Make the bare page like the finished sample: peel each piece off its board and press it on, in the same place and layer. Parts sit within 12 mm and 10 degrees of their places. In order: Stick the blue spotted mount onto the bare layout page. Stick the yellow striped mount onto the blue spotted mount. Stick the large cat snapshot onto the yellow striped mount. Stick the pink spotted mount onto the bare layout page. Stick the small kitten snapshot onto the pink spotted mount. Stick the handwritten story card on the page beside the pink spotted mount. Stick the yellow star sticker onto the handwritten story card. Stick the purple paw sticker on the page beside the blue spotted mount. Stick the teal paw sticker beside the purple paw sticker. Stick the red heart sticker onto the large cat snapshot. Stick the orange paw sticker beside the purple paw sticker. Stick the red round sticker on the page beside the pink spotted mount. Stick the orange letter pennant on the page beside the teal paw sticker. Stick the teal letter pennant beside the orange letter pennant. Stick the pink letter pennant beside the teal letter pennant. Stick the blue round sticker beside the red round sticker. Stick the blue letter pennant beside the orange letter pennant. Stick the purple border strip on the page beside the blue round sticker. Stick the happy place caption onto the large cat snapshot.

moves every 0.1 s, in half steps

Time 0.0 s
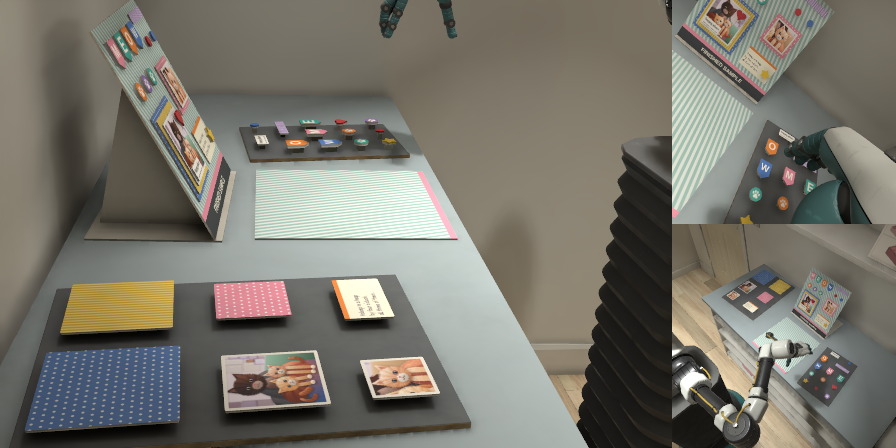C523 R539567629500600500401500489096t515488623i521606624m504606625r487607622l472604602e634523671

R500496497
hold
Ri501500500r500489501l500498501
Ri502500500m501500500r500458494l502476507
Ri502500500m502500500r502437467l506446496
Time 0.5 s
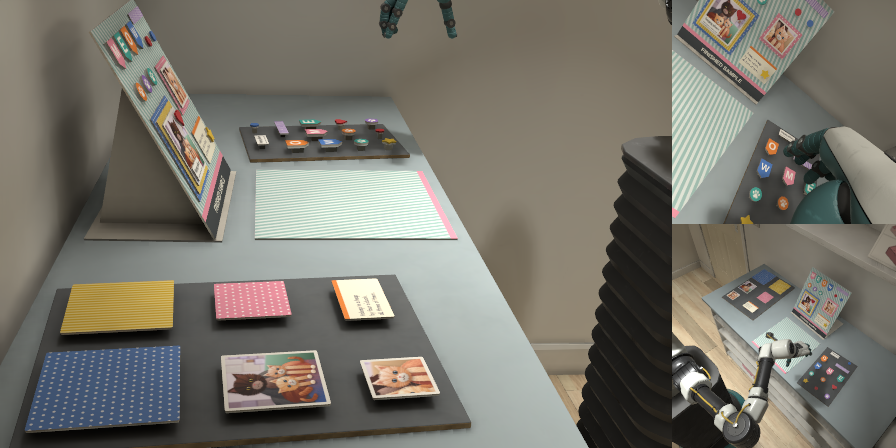C523 R539567629500600500401500489096t515488623i523605624m505606625r487575620l473588608e634523671

Rm502500500r503451448l507440468
Rl505463455
Rl501490466
Rl500500486
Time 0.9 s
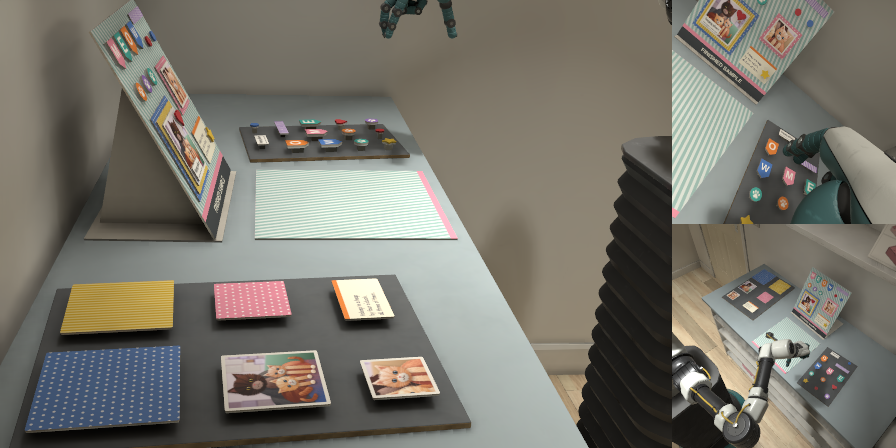C523 R539567629500600500401500489096t515488623i523606624m506606625r490540571l478538564e634523671

Rr500500495l500501494
B502502503
B506507509
B511514519
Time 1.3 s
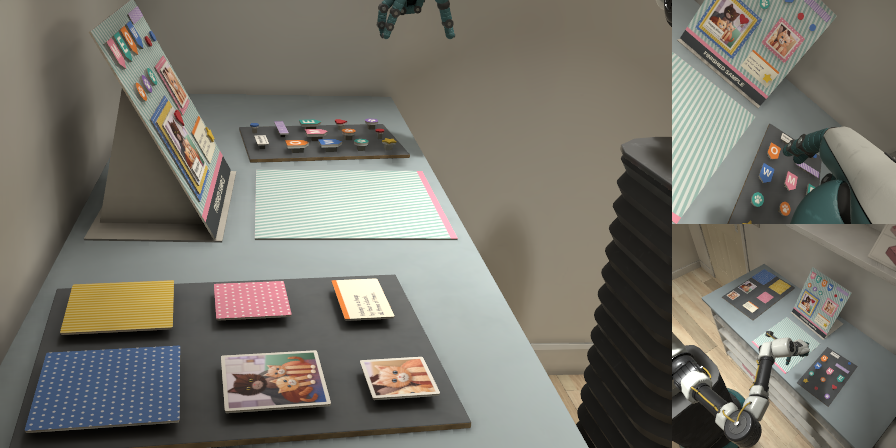C523 R537566626500600499401500487096t515488623i523606624m506606625r490540566l479539560e632523670

B517522529
B523529538
B527535546
B531541553
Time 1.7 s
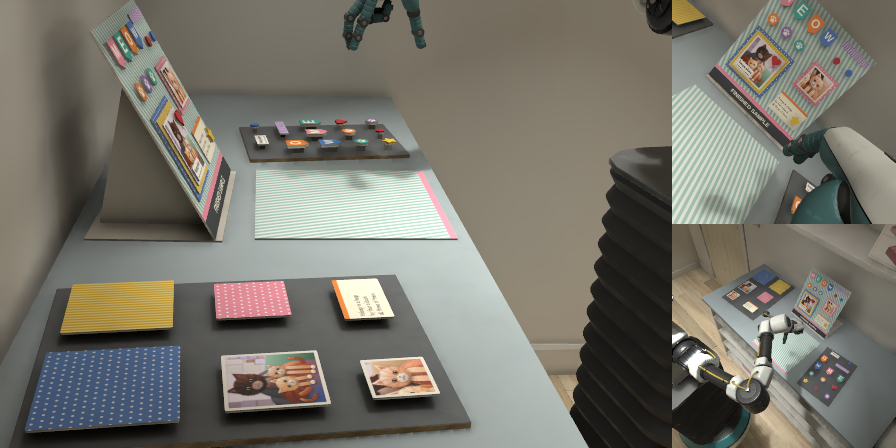C523 R520567595500600500403500475096t515488623i523606624m506606625r490540566l479539560e612522653

B534546560
B537550565
B539553570
B541556573
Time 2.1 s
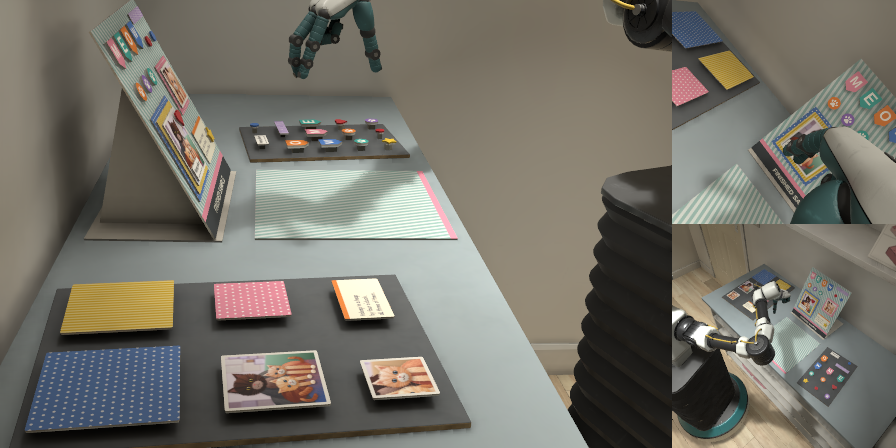C523 R500567542500600500410500456096t515488623i523606624m506606625r490540566l479539560e581523619

B542558575
B541557573
B541556573
B540554571
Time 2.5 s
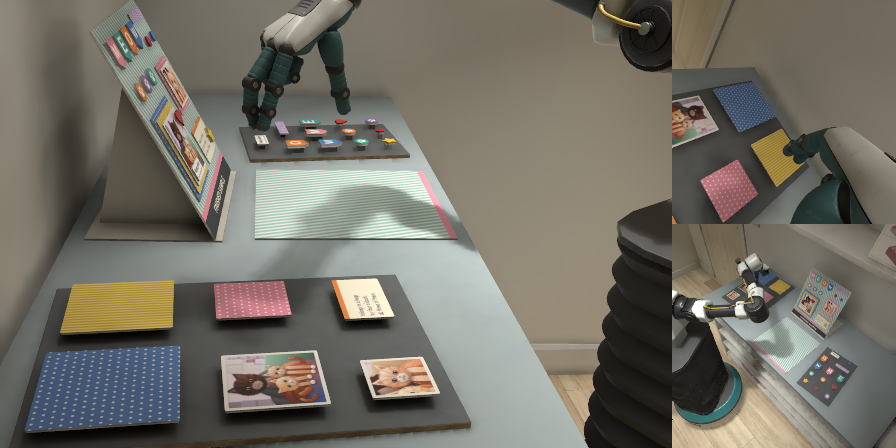C523 R492567480500600500422500438096t515488623i523606624m506606625r490540566l479539560e553523573

B538552568
B535547562
B532543556
B528537548
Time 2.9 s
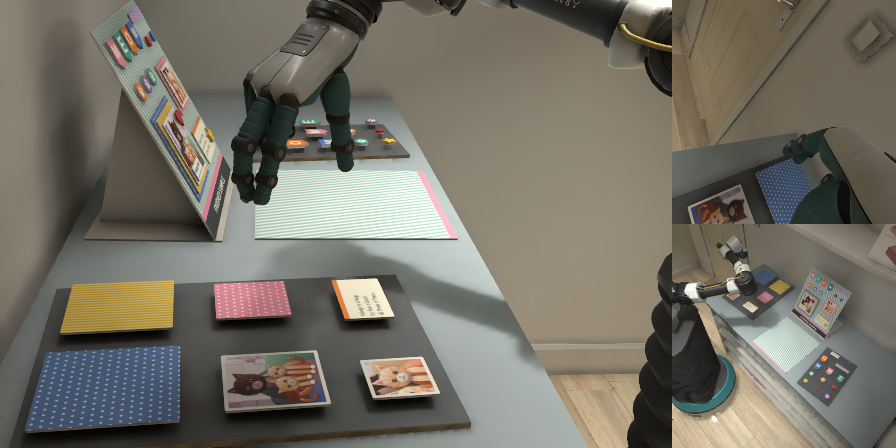C523 R495567429500600500434501425096t515488623i523606624m506606625r490540566l479539560e538524529

B524531541
B519524532
B513517523
B507509513
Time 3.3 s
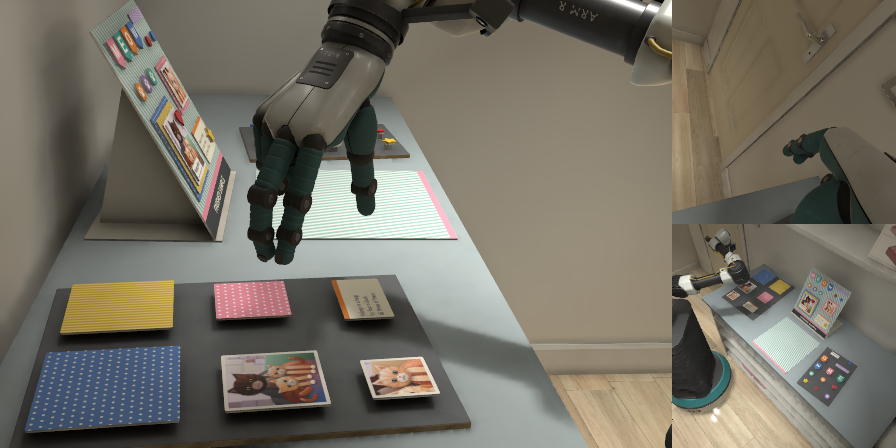C523 R500567404500600500441501419096t515488623i523606624m506606625r490540566l479539560e534525505

hold
hold
hold
hold
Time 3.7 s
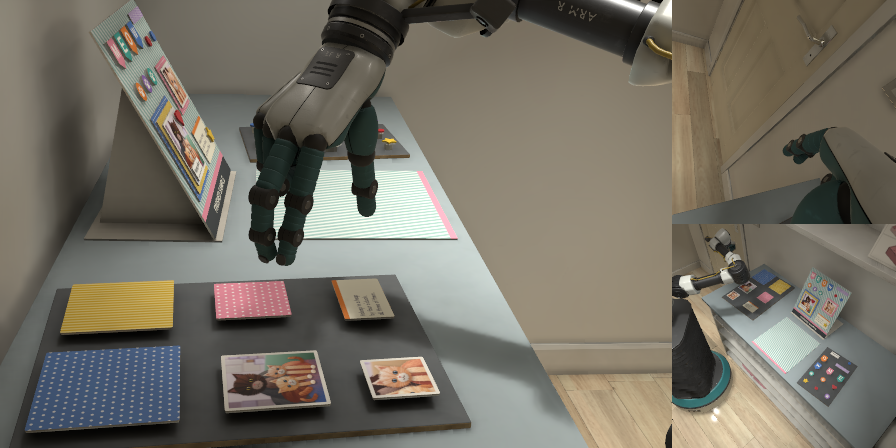C523 R500567405500600500441500419096t515488623i523606624m506606625r490540566l479539560e534524503

hold
hold
hold
hold
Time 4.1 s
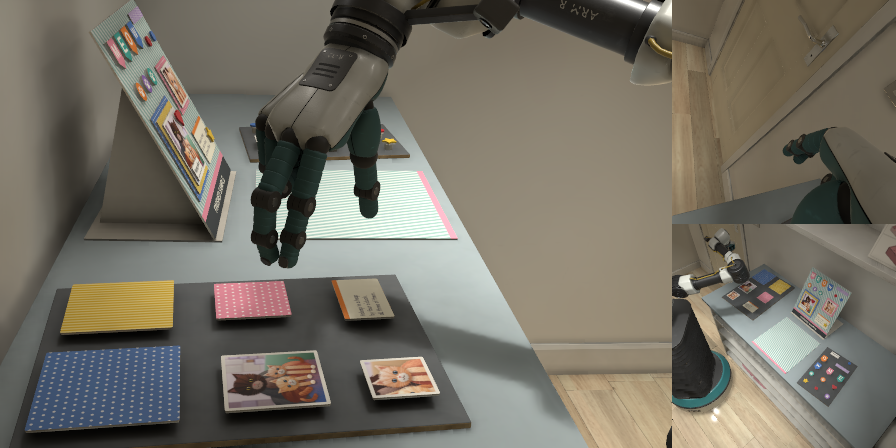C523 R500567404500600500441500419096t515488623i523606624m506606625r490540566l479539560e534523503

hold
R502496499
R493492498498504501500
R482486499494508502500
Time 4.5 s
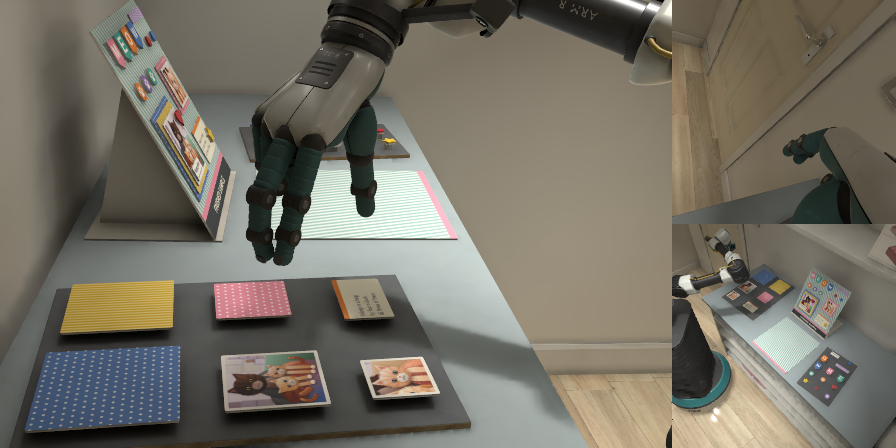C523 R499566404500600499440499420096t515488623i523606624m506606625r490540566l479539560e534523503

R468480502491514502500
R455476505487518503500
R443472509484522502500
R435472511481528502500
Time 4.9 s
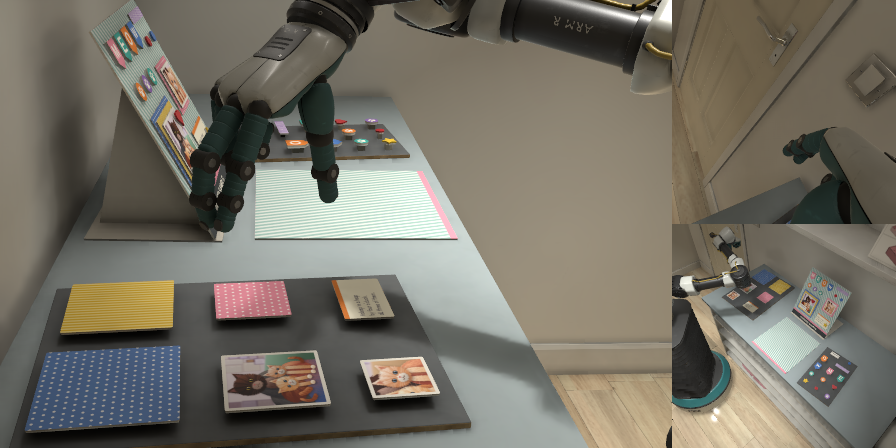C523 R488561405498599489429491430096t515488623i523606624m506606625r490540566l479539560e532532503

R428474516480532501500
R422476521479536499500
R417482525476540496500e487576477
R416492529477544493500e486582470
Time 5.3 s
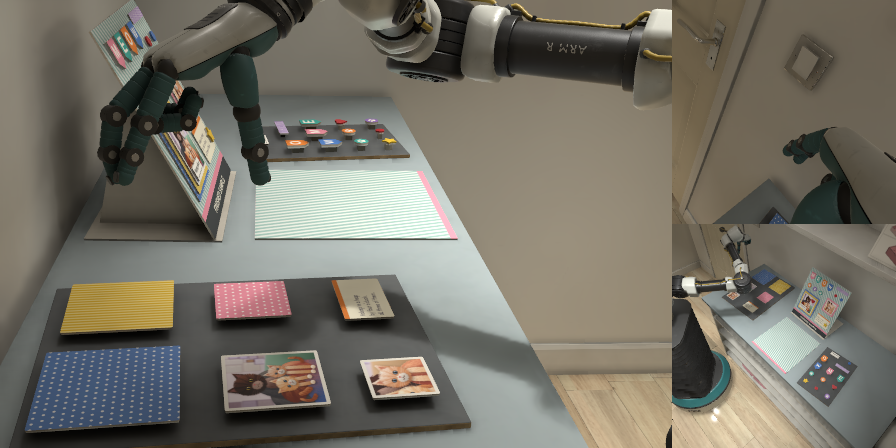C523 R471558410495596474413483454096t515488623i523606624m506606625r490540566l479539560e530546501

R420504528476544489500
R423516525476546486500
R431526522479546483500
R439538513481544479500
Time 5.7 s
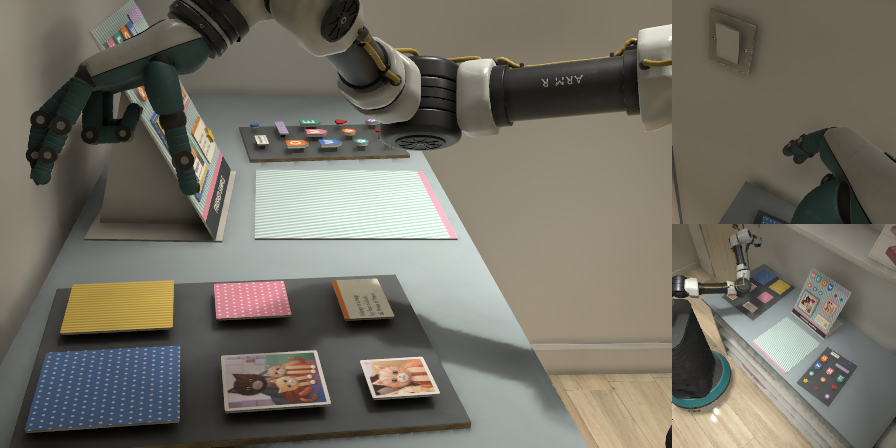C523 R456561414495592461402488483096t515488623i523606624m506606625r490540566l479539560e527563490

R451548503481542477500
R461556493484542474500
R474558483487538474500
R486558473489534473500
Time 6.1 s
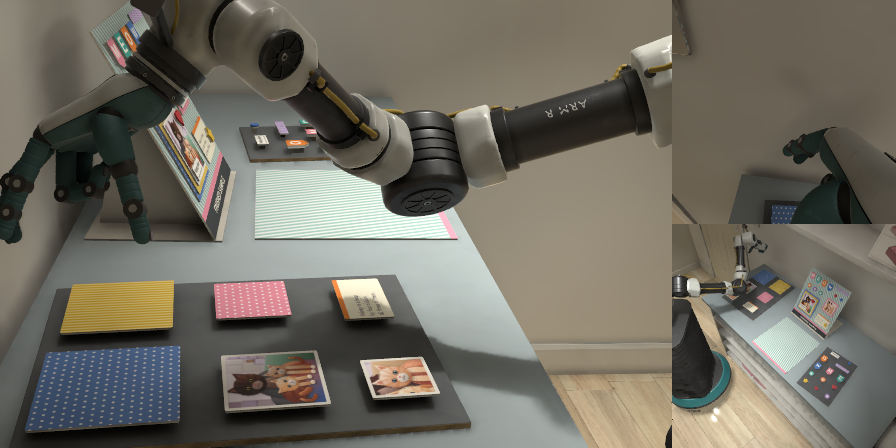C523 R447575412500587450402509516096t515488623i523606624m506606625r490540566l479539560e527576473

R497556464493530472500
R505552458496526475500
R513546452497524477500
R517538454500520477500
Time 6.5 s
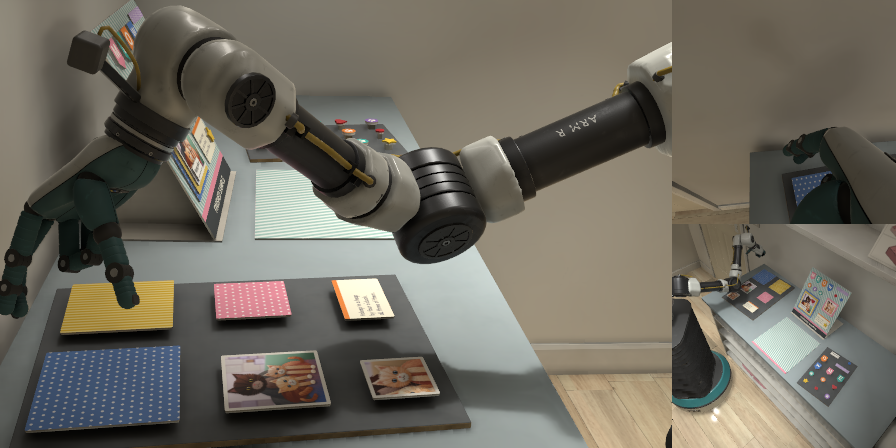C523 R447585404506584447409526531096t515488623i523606624m506606625r490540566l479539560e528581456

R521530455502516480500
R522524460500512484500
R519518467500510487500
R517510476501506492500
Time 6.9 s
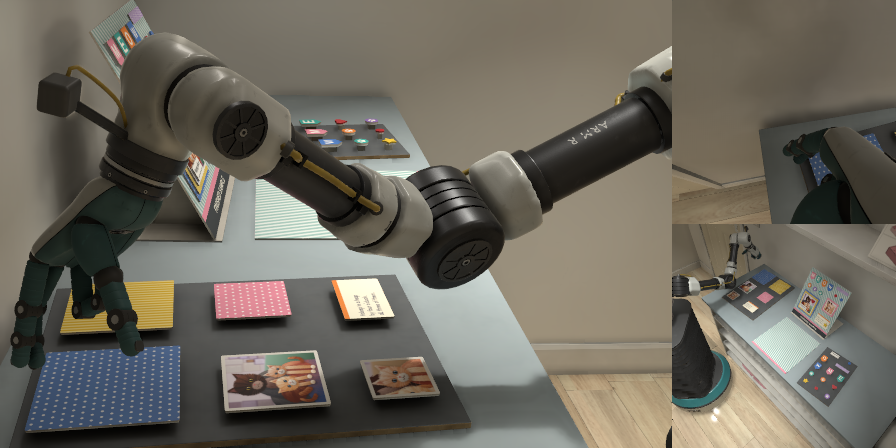C523 R451591394511583446417538541096t515488623i523606624m506606625r490540566l479539560e530582444

R513504484502504496500
R508500494
hold
R503496500500500500500
hold
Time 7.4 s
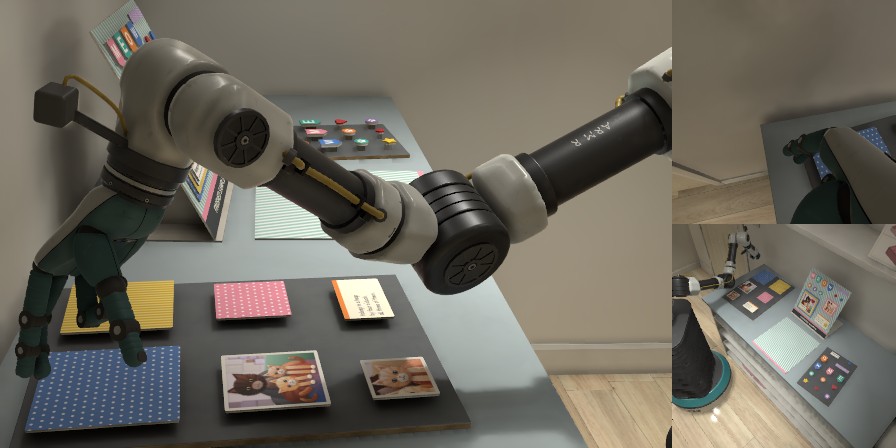C523 R452592393512584447418539542096t515488623i523606624m506606625r490540566l479539560e531582441

hold
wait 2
R506492501
R507490499
hold
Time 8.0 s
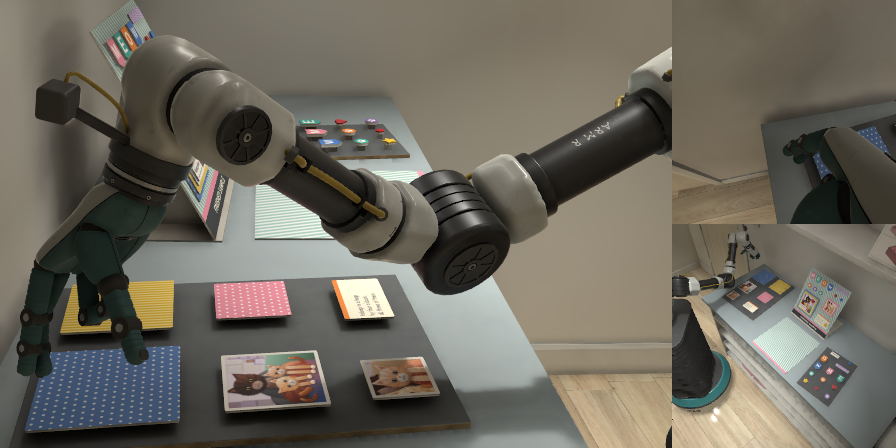C523 R453591393512584447418539542096t515488623i523606624m506606625r490540566l479539560e531582441

hold
hold
R500500513500504497500t500511501i500485501m500488500
R497504525503510495500
R494510543505518491500t500514501i500488500m500488500
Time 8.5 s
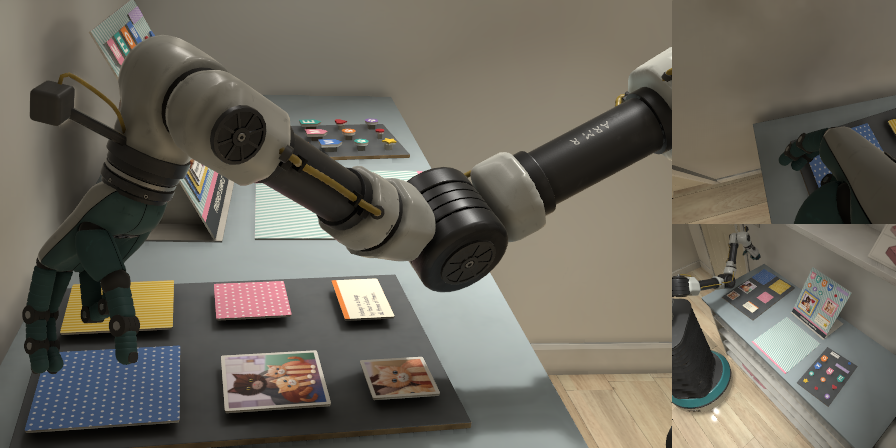C523 R452593396512584447421540547080t515498624i523591625m506595625r490540566l479539560e530582442

R494512556507522489500t500512500i501489500m500488500
R489516570507528487500t500512500i501488500m500488500
R488520578509532485500t500511500i500488500m500488500
R488522581509534485500t500511500i500490500m500488500
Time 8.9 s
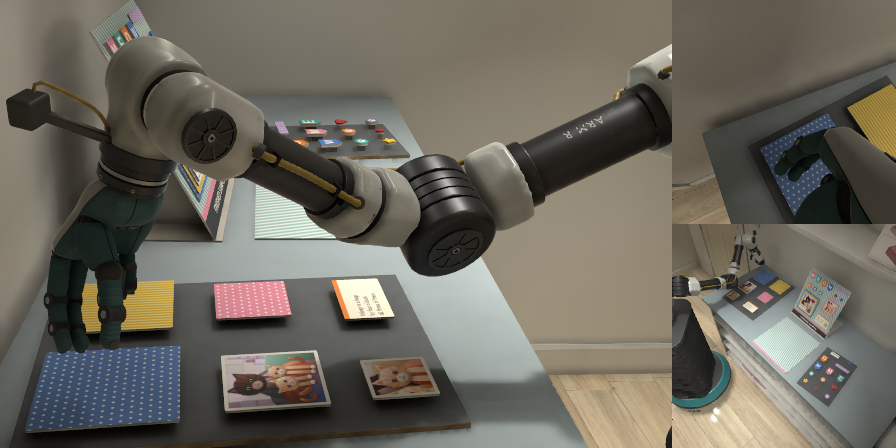C523 R449597411509586450437544564052t515512625i524577626m506581625r490540566l479539560e528581447

R488522581509534485500t500510500i500495500m500493500
R487520580510532484500t500503500i500496500m500495500
R487520580510532484500t500503500m500497500
R487520580509534485500i500498500
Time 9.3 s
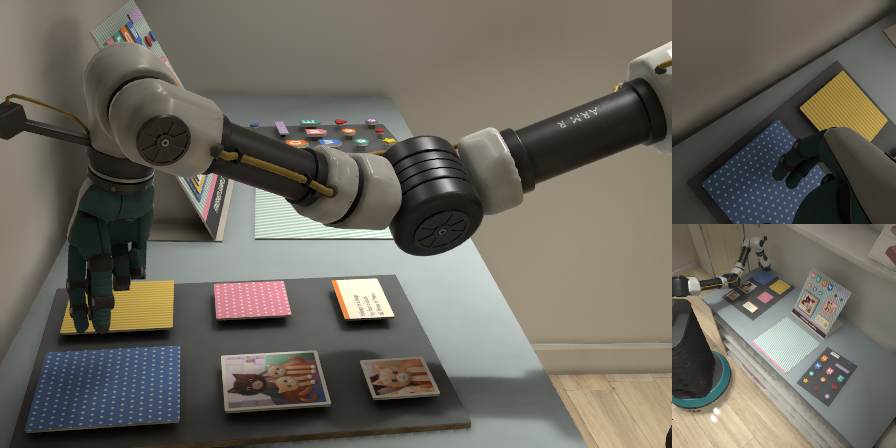C523 R445603428508588454460545579039t515519625i524572626m506573625r490540566l479539560e526577451

R488520578509532485500t501510498i499495499m500495498r500501498l500500498
R490518571510530487500t500503499i500499499m500498499r500500499l500500499
R491516563508526488500t500499500i500502500m500501500r500500501
R495510548507520492500r500500501l501500501
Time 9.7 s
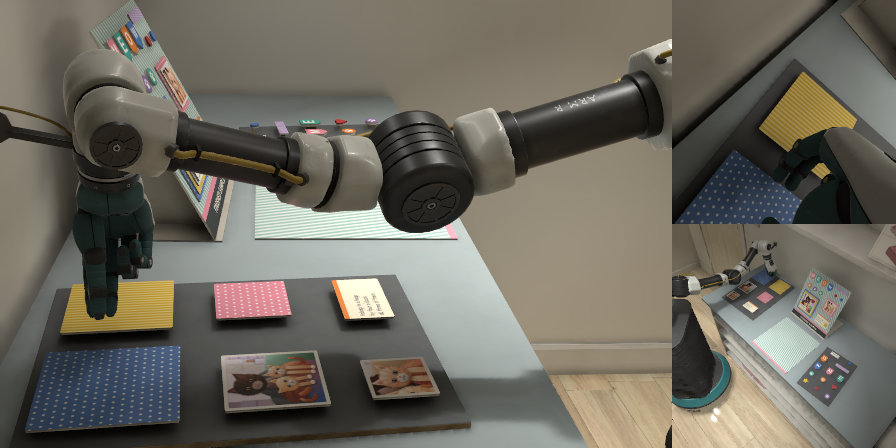C523 R442607442507590457482544588034t515523624i524572625m506572625r490540566l478539559e524570451

R498506532503514495500m500501501
R502500516503506498500
hold
hold
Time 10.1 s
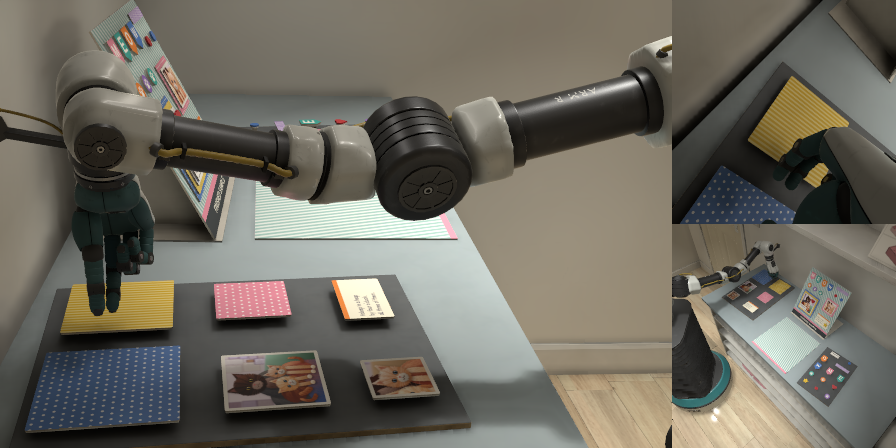C523 R441608445507591458486542589036t515521624i524572625m506572625r490540566l479539560e523566450

hold
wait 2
R508498501
hold
hold
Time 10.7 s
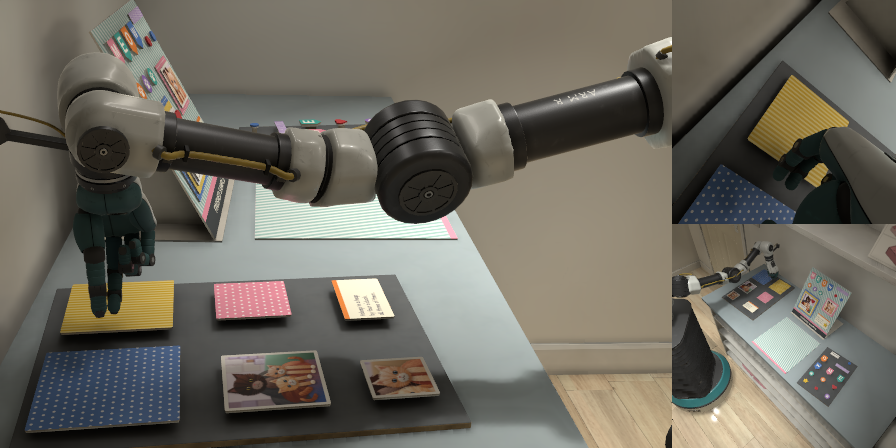C523 R442608445507591458486542590036t515521624i524572625m506572625r490540566l479539560e523568450

hold
R512504496
R515516490
R518534488
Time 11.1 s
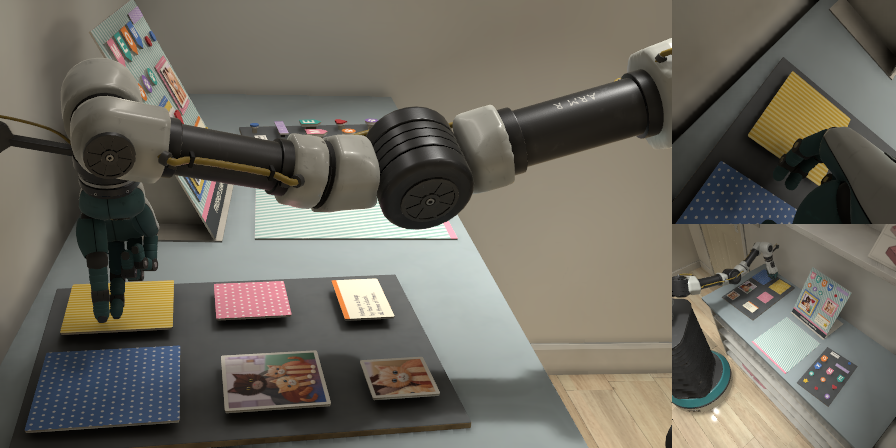C523 R443610444507591458486542590036t515521624i524572625m506572625r490540566l479539560e524570451

R517544489
R512542493
R506530498
R504514499
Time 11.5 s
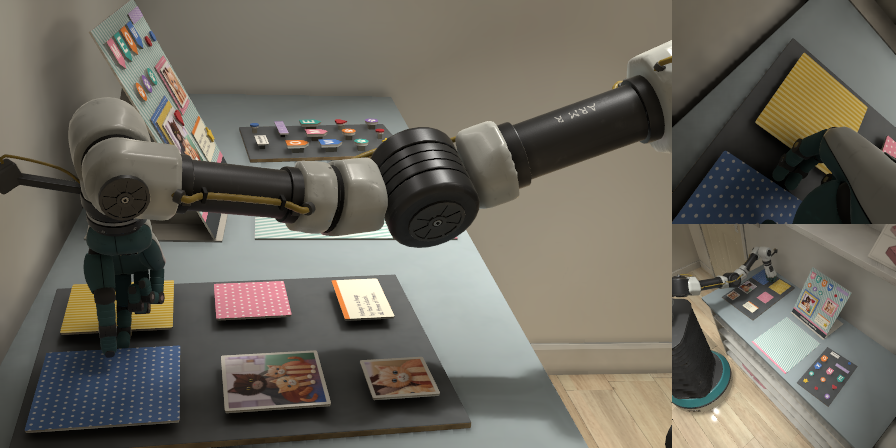C523 R444619443507591458486542589036t515521624i524572625m506572625r490540566l479539560e525575452

R506500498500500503500
R507492492
R507492492
R506492485
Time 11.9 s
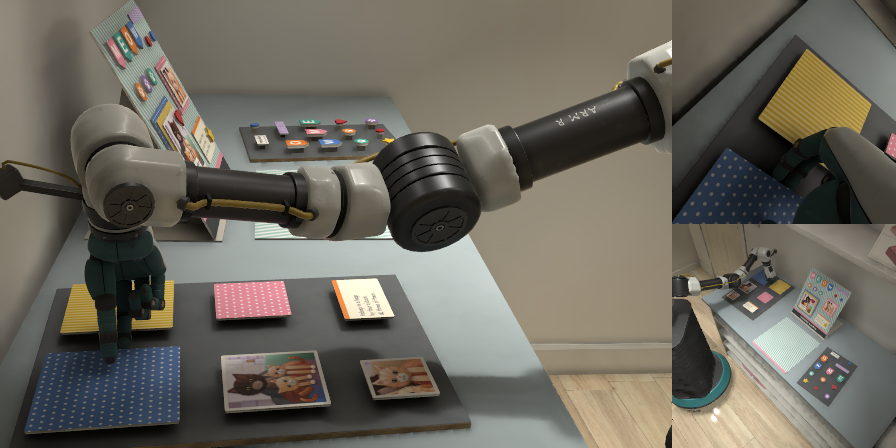C523 R444619441506591458485542589036t515521624i524573625m506572626r490540566l479539560e526576452

R508494481
R509496475
R510496477
R508494481
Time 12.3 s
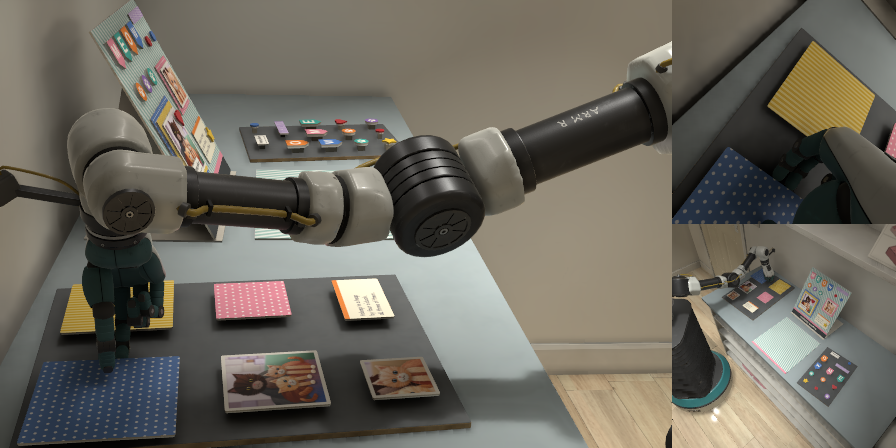C523 R445619437506591458485542589036t515521624i524573625m506572626r490540566l479539560e526576449

R506494485
R507492487
R507490489
R507488492
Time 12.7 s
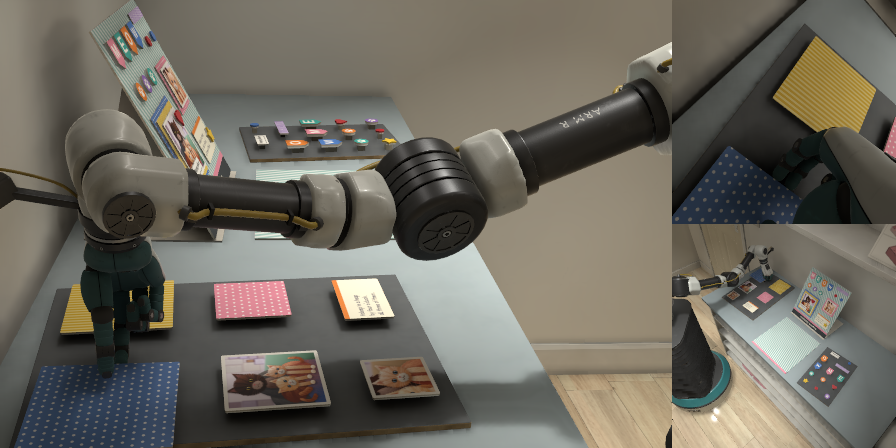C523 R446619434506591458485542589036t515521624i524573625m506572626r490540566l479539560e526576447

R505490493
R505492493
R505494493
hold
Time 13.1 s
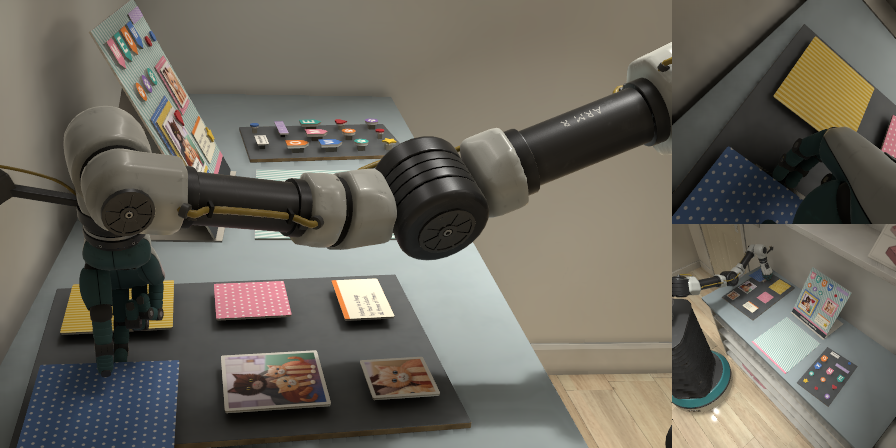C523 R446618433506591458486542590038t515521624i524573625m506575626r490540566l479539560e526576446

R504496499
R503496508m501496499
R503494513m501495498
R503494513
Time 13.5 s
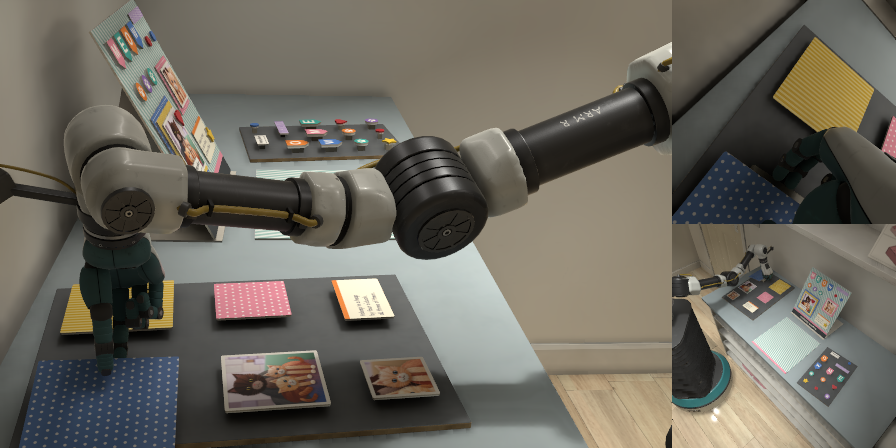C523 R446617434506591458485542589036t515521624i524573625m507572625r490540566l479539560e526576447

Rm499500500
hold
Rm500502501
hold
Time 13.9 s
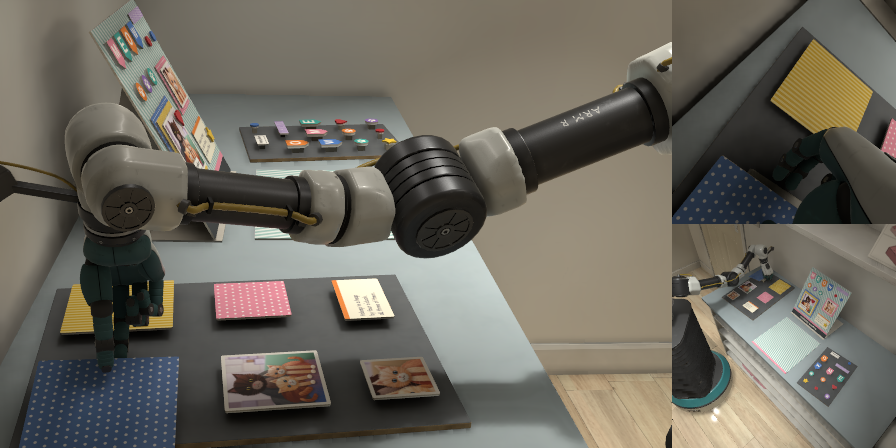C523 R446617434506591458485542589036t515521624i524573625m506572625r490540566l479539560e526576448

R511496504494500499500
R519494508489500499500
R526494513482500497500
R530494515473500496500
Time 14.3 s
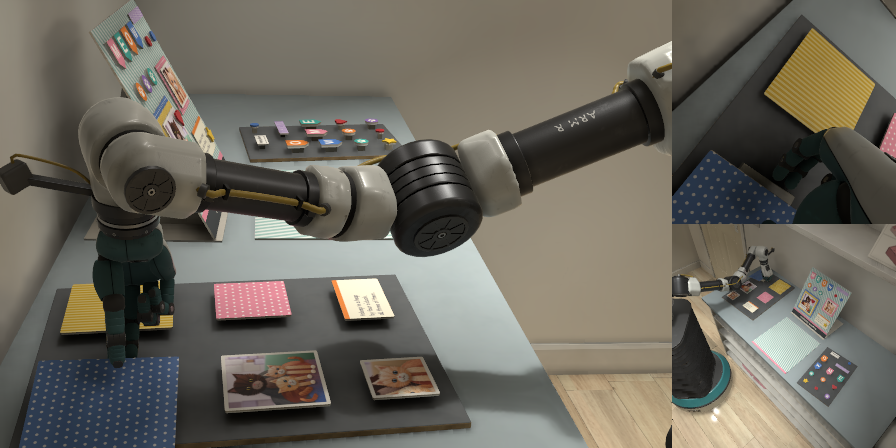C523 R449617436508586449486551585037t515521624i524573625m507573625r490540566l479539560e527579456

R532496515468500495500
R534496514465498495500
R534496514465498495500
R533496512471500495500
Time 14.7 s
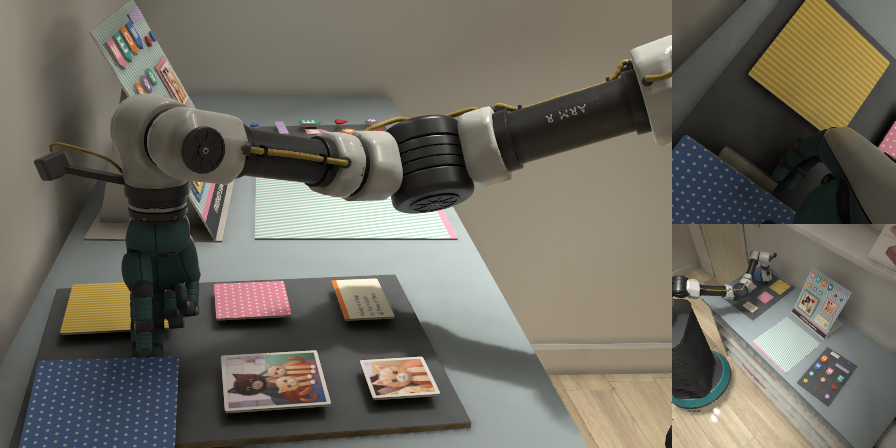C523 R455617438511572431488570571037t515521624i524573625m507573625r490540566l479539560e529578480

R527498509476500496500
R524498504482500497500
hold
R507496502
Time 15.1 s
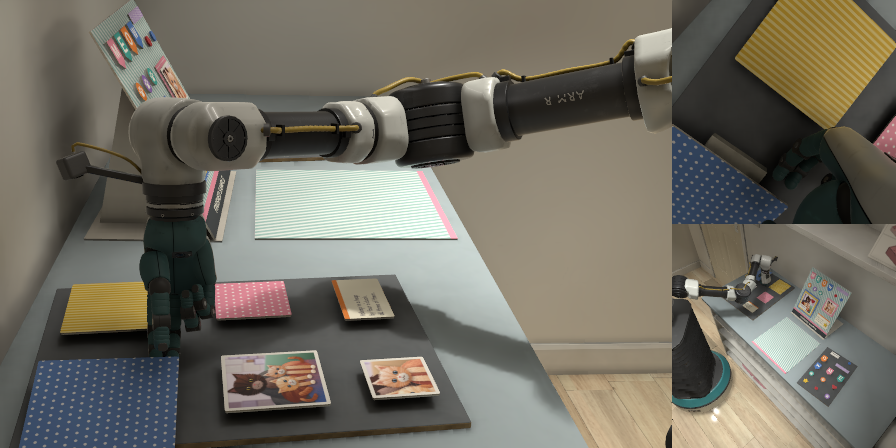C523 R459617438512564424489577563037t515521624i524573625m507573625r490540566l479539560e531570493

hold
hold
hold
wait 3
R501496502
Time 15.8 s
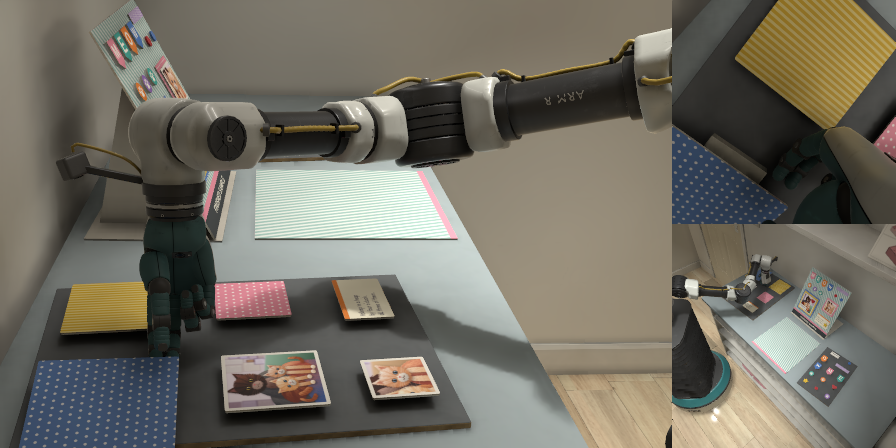C523 R459617438512564424489577563037t515521624i524573625m507573625r490540566l479539560e531570494

hold
hold
hold
R507496492t500502500i500499500m500499500
R509496483t500507499i500497499m500496499r500500499l500500499
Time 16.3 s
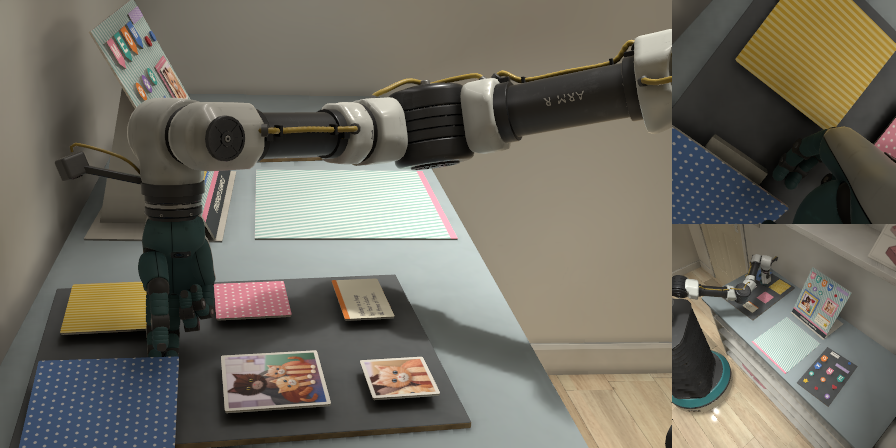C523 R459617438512564424489577563036t515521624i524573625m507572625r490540566l479539560e531571493

R510498477t500502500i500499500m500499500r499500500l499500500
R507498479t500507499i500496500m499496499r500500498l500500499
R506498488t500500501i500501500m499500500r500500501l500500501
Rt500507499i500497499m500496499r500500499l501500499
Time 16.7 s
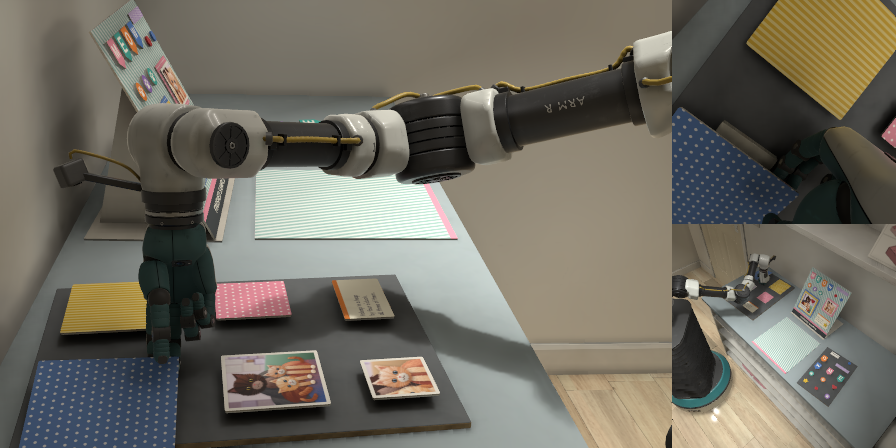C523 R459617433512564424489577563027t515527624i524569625m506569625r490540565l479539559e531574490

R503496500t500499500i500499500m500500501r500500501l500500501
Rt500505499i500496500m500497500r500500498l500500498
Rt500501501i500498501m500497501r500500501l500500501
Ri500497501m500496501
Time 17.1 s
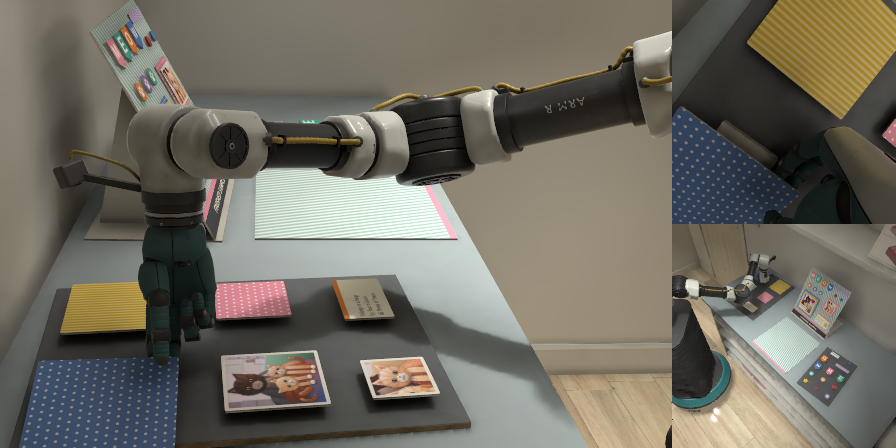C523 R459617433512564424489577563021t515530624i524567625m506566625r490540565l479539558e531574490

Rt500502501i500496501m500496501
Rt500504500i500494500m500494500
Rt500505500i500493499m500494499
Rt500505500i500493499m500494499
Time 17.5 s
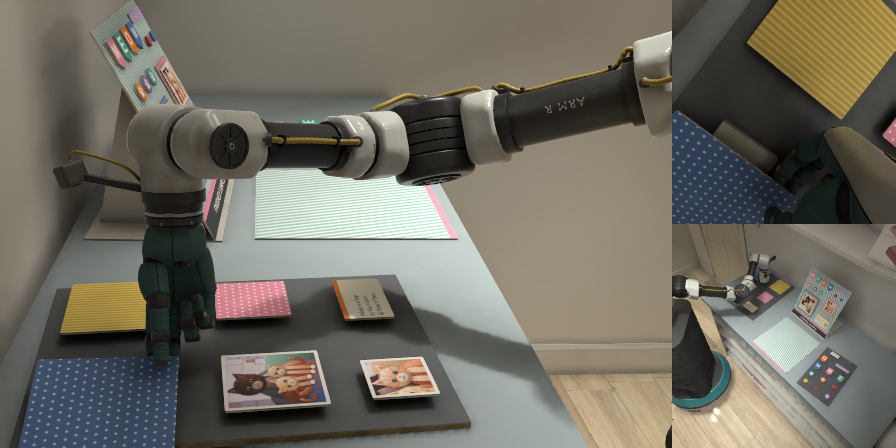C523 R459617433512564424489577563012t515534624i524561626m506560626r490540566l479539560e531574490

Rt500504500i500495500m500494500
Rt500504500i500496500m500495500
Rt499504500i500495500m500495500
Rt499505500i500495500m500495500
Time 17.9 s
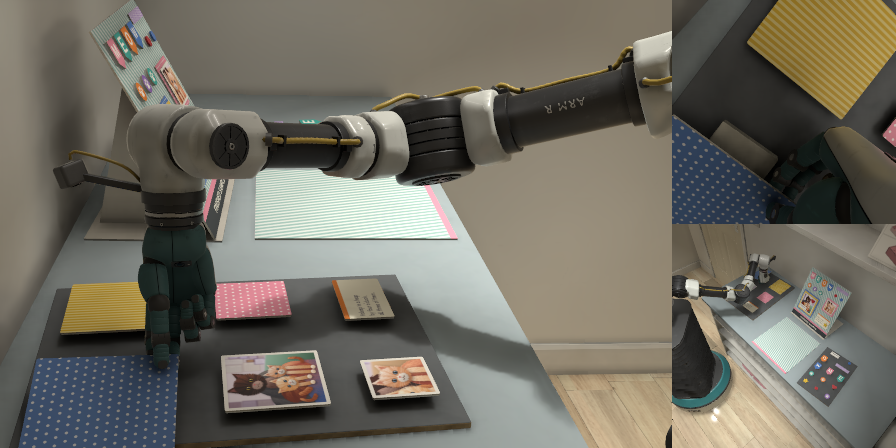C523 R459617433512564424489577563002t515538625i524555626m506555626r490540566l479539560e531574490

R504484499t500504499i500499500m500498499
R505472493t501511496i499497498m500496497r500500498l500500498
R507460489t502517493i498494496m499493495r500500497l501500497
R507456487t502517493i498492497r500500497
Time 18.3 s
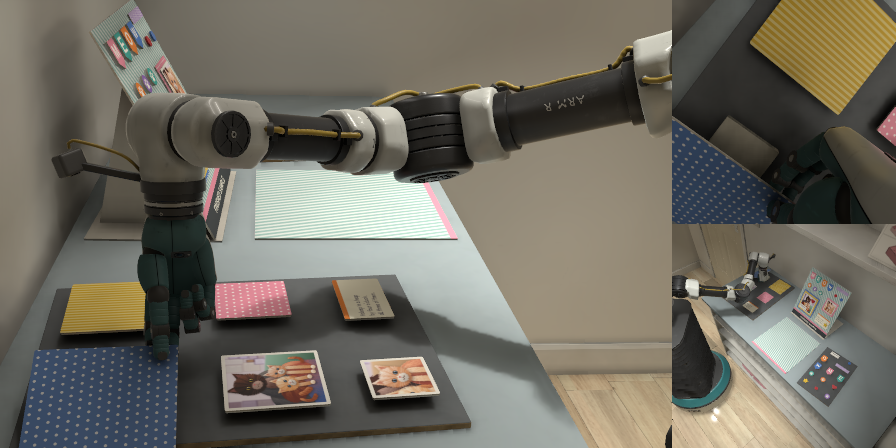C523 R460613432512564424489577563000t515540624i524554625m506553625r490540565l479539558e530573489

R506456488i498492497m499491496r500500497l501501497
R504456489t502516494r500500497
R505460493r500500497l500500498
R505462496m500493497r500500497l500500498
